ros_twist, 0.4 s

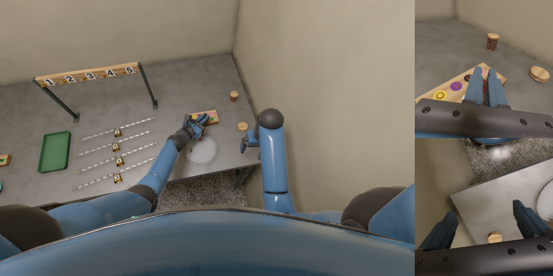R 408 -213 139, 0 0 -100, 0 100 0, 94. L 619 -20 65, 74 -62 -26, -65 -76 -3, 11. Camera 93 -3 884, 45 -2 -89, -5 -100 0

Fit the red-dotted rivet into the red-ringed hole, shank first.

right_twist: {linear: {x: 0.000, y: 0.000, z: 0.000}, angular: {x: 0.00, y: 0.00, z: 0.00}}
right_gripper: {position: 0.094}
left_twist: {linear: {x: 0.000, y: 0.000, z: -0.011}, angular: {x: -0.02, y: 0.00, z: 0.00}}
left_gripper: {position: 0.008}
